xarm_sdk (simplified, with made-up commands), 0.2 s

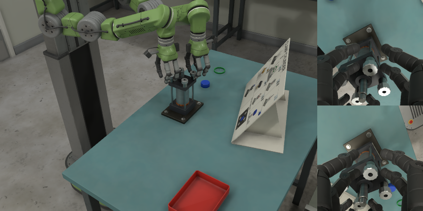R 528 -52 188, 0 0 -100, -88 47 0, 33, tips 18 -25 147, 18 24 147, -18 26 147, -18 -25 147. L 609 44 187, 0 0 -100, 88 -48 0, 32, tips 19 24 146, 18 -24 146, -18 -26 146, -18 25 147. Base. Camera 1219 -993 935, -49 62 -61, 81 59 -5
right.set_servo_cartesian([528.2, -51.9, 188.4, -180.0, 0.2, -118.3])
right.set_gripper_position(220)
right.move_thumb(18.4, -24.7, 146.6)
right.move_index(18.4, 24.1, 146.7)
right.move_middle(-18.4, 25.7, 146.8)
right.move_ring(-18.4, -25.4, 146.9)
left.set_servo_cartesian([609.1, 44.0, 187.0, -180.0, 0.0, 61.5])
left.set_gripper_position(218)
left.move_thumb(18.5, 24.5, 146.2)
left.move_index(18.4, -23.8, 145.9)
left.move_middle(-18.4, -25.8, 146.2)
left.move_ring(-18.4, 25.4, 146.6)
base.move(0.0, 0.0, 0.0)

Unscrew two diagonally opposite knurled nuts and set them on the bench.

right.set_servo_cartesian([521.7, -45.5, 187.7, -180.0, 0.1, -146.3])
right.set_gripper_position(228)
right.move_thumb(18.4, -24.5, 146.2)
right.move_index(18.4, 25.5, 146.5)
right.move_middle(-18.4, 25.4, 146.3)
right.move_ring(-18.4, -25.2, 146.8)
left.set_servo_cartesian([615.2, 37.6, 187.2, -179.9, 0.1, 33.5])
left.set_gripper_position(227)
left.move_thumb(18.5, 25.0, 146.2)
left.move_index(18.4, -24.8, 146.1)
left.move_middle(-18.4, -25.2, 147.1)
left.move_ring(-18.4, 26.0, 146.5)
base.move(0.0, -0.1, 0.0)
